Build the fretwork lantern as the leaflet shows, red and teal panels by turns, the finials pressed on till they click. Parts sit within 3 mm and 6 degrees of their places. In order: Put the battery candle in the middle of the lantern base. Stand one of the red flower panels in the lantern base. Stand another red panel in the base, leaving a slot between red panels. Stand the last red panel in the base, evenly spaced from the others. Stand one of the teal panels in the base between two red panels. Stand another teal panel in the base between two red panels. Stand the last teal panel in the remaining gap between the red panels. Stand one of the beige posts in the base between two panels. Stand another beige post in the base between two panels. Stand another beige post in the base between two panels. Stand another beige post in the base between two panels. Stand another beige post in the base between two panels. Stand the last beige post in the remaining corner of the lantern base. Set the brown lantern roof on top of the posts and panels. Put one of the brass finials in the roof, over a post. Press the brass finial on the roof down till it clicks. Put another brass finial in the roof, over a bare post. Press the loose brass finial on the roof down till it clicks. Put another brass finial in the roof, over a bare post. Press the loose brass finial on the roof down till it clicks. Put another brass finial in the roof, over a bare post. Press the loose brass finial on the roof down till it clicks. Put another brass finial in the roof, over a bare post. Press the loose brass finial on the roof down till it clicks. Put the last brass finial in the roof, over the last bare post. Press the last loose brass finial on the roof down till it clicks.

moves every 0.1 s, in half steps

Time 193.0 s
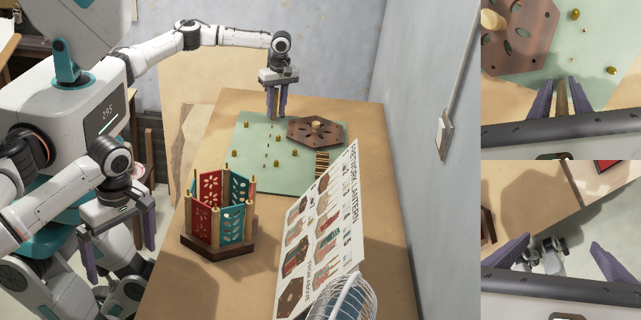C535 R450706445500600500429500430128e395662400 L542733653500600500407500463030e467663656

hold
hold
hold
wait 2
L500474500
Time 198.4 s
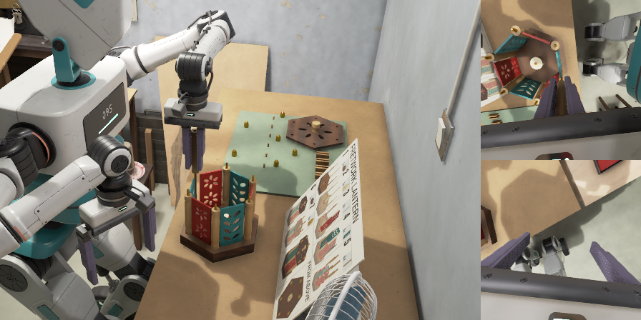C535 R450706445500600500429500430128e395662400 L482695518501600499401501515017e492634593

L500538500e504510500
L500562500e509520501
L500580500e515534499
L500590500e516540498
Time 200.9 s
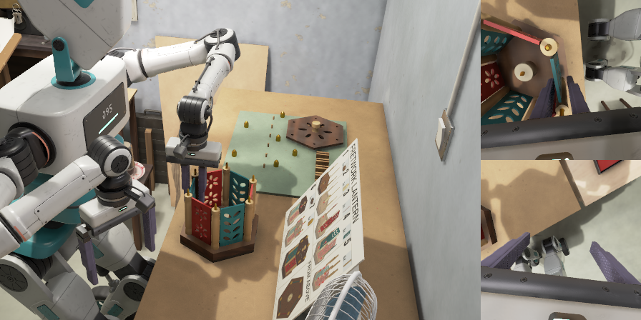C535 R450706445500600500429500430128e395662400 L482720519500600500401500515026e496645592

L500418500
L500416500e484458504
L500416500e484458502
L508424510498496501520e486468514
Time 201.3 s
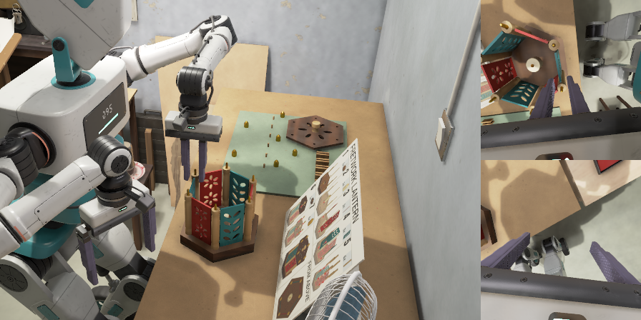C535 R450706445500600500429500430128e395662400 L482704519500600499401500515026e493636593

L529444536496488501500e489484545
L548466563496480501500e491498572
L559488576494474500500e490512587
L563504581494472500500e487522590
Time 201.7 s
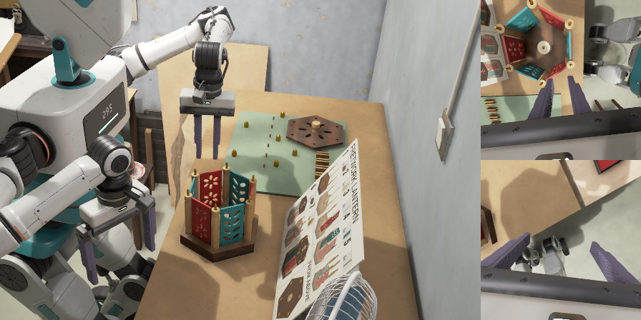C535 R450706445500600500429500430128e395661400 L491693530500600495400500501041e491635608

L564514583494474500500e484530587
L564520583495474498500e480530583
L564522583495472498500e475530576
L564522583495472498500e473532570
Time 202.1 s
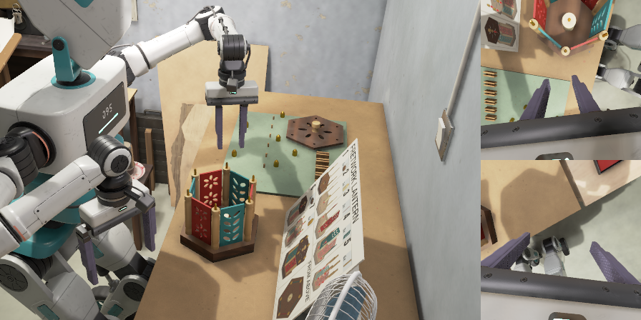C535 R450706445500600500429500430128e395661400 L506697548502600490402500480046e487642626

L566522582495474498500e472530562
L566522582495474498500e470526556
L566522582495472498500
L564522583494472496500
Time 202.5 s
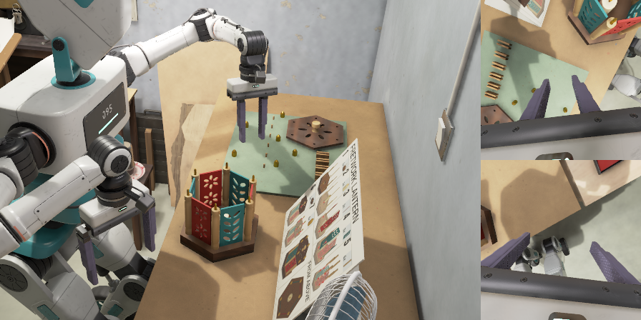C535 R450706445500600500429500430128e395662400 L520702565505599486408499461046e481649639

L564522583494474496500
L566520582494474496500
L566520582496472495500
L566522582496472495500e482510520
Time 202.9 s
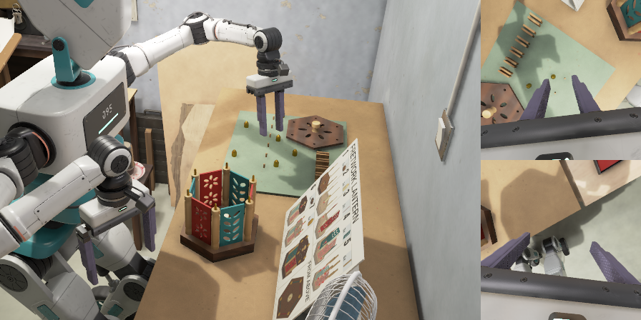C535 R450706445500600500429500430128e395662400 L535706583511598483418499443046e476654647

L566522582496474495500
L566520584495474493500
L566522584495472493500
L566520584497472493500
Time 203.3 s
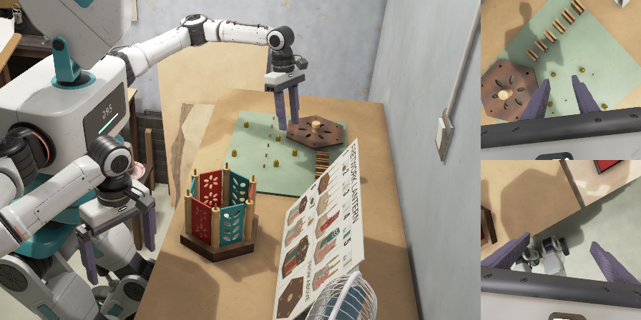C535 R450706445500600500429500430128e395661400 L550711601517597482431499428046e473657650

L566520584497472493500
L566520584497472493500
L566522584497474493500e513500489
L562522579497474493500
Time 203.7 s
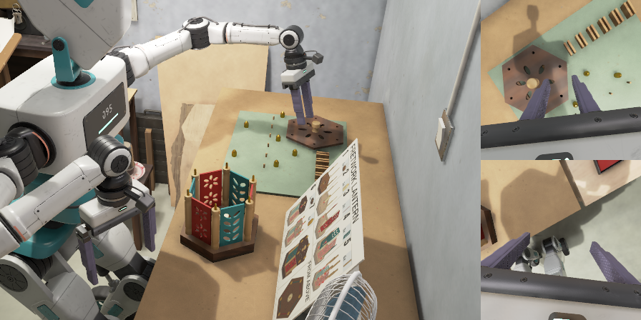C535 R450706445500600500429500430128e395662400 L565716619525595483447499415046e475659648

L557518570498476494500
L545520556500482496500
L530518534500488496500
L517512517500494496500
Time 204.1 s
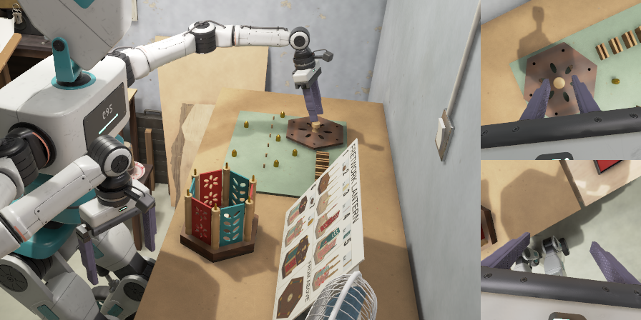C535 R450706445500600500429500430128e395662400 L575721631530594486460499409046e479660644

L507506506
hold
hold
L500500500
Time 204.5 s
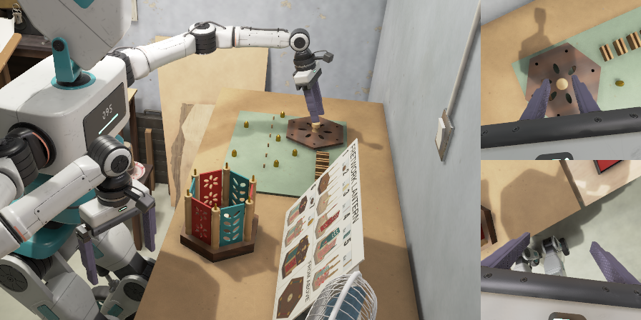C535 R450706445500600500429500430128e395662400 L576721632531594486460500408046e479661644

L500504500
L499514498
L499524498
L500534500
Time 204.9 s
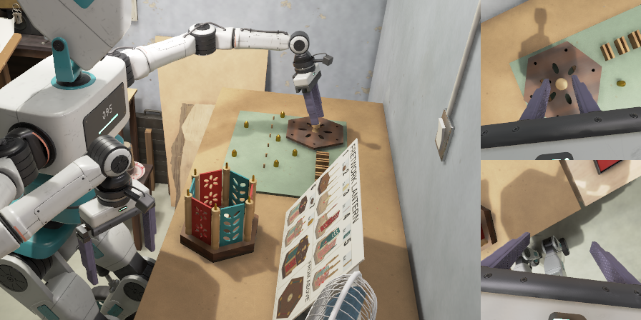C535 R450706445500600500429500430128e395662400 L575723632531594486460500408046e479662645

L500536500
L500528500
L500516500
hold
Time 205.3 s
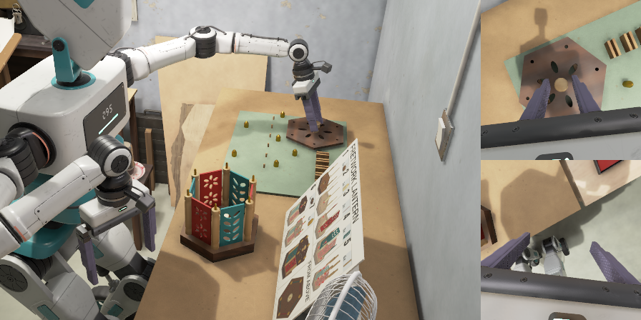C535 R450706445500600500429500430128e395662400 L575730632531594486460500408046e479664645

hold
L500500500500500500460
L500500500500500500460
L500500500500500500460
hold
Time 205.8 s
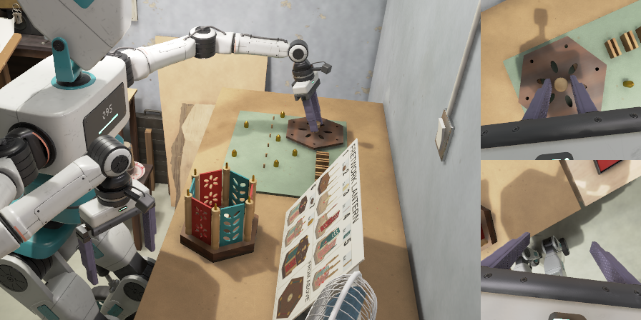C535 R450706445500600500429500430128e395662400 L575730632531594486460500408030e479664645

L500500500500500500460
hold
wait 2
L500476500
L498452494
